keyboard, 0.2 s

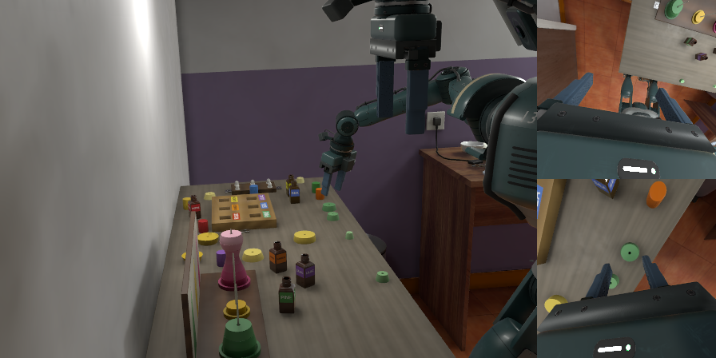R 169 484 1578, -19 96 18, 69 0 72, 54. L 159 120 692, 0 100 0, -9 0 100, 110. Base. Camera 554, -1 27 96, 100 4 0

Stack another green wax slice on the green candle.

R> d3 f13 w10 e1
